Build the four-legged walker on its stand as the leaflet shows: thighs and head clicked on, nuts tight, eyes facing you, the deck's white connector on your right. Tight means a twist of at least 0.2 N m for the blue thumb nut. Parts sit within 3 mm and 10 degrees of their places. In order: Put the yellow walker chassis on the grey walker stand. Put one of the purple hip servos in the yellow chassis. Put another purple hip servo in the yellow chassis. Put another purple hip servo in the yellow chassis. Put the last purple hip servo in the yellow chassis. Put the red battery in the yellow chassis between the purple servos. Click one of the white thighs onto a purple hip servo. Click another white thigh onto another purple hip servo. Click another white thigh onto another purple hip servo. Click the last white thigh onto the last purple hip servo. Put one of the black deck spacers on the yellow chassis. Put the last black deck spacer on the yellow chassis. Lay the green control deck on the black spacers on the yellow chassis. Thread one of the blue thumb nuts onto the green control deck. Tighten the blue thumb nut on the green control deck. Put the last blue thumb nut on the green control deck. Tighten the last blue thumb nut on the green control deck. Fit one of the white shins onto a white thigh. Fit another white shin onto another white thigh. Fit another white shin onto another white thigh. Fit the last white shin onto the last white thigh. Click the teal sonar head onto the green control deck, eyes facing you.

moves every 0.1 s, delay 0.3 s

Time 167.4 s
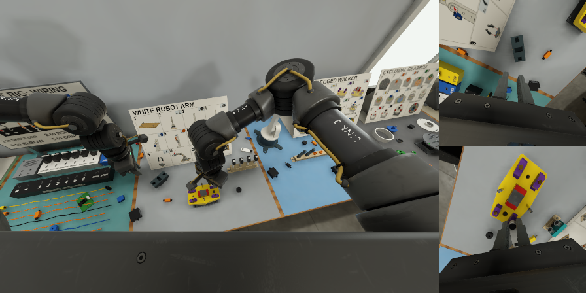C555 R493648306500600500416501554016e541551329 L418634314500600501547500412020e365541300 E500555

R501506500
R500507500
R500505500
hold
hold
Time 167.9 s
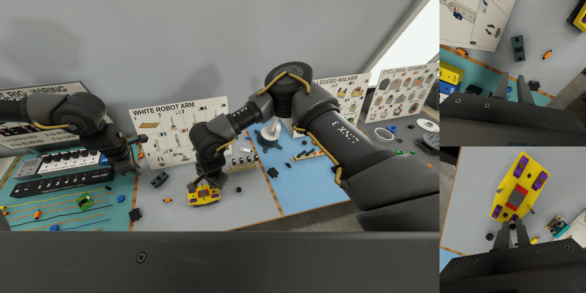C555 R493650305501600500416501555016e541553329 L418634314500600501547500412020e365541300 E500555

hold
R500507500
R500511500
R500512500
R500511500
hold
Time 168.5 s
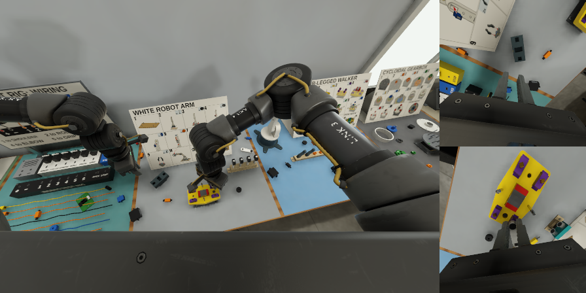C555 R493651306500600500416500555016e541554329 L418634314500600501547500412020e365541300 E500555

hold
hold
hold
hold
R500507500
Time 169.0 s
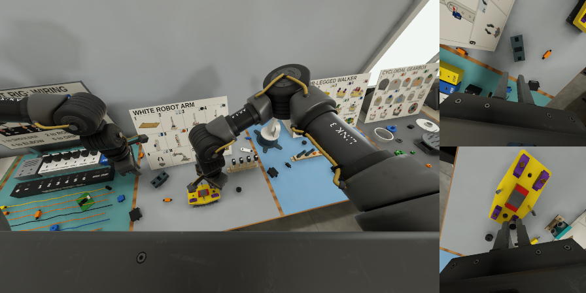C554 R493651306501600501417500555016e540554329 L418634314500600501547501412020e365541301 E500555

R500503500
R500500500
R500497500
R500496500
hold
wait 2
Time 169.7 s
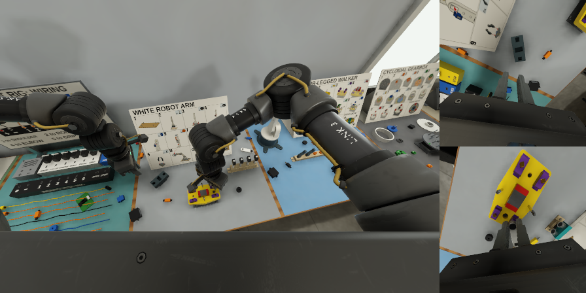C555 R493651305501600500416501555016e541554329 L418634314500600501547500412020e365540300 E500555

hold
R500502500
R500504500
R500504500
R500501500500500501510
R500501500500500501507
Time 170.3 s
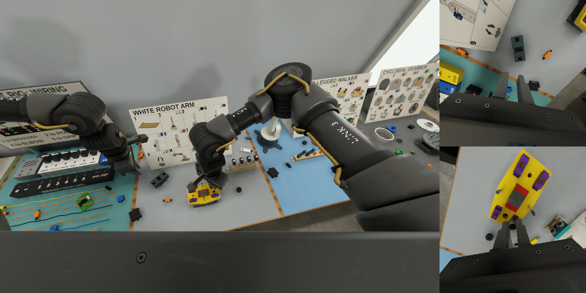C555 R493650306501600500416501555016e541554329 L418634314500600501547500412020e365540300 E500555

hold
hold
R500499500
R500491500
R500481500
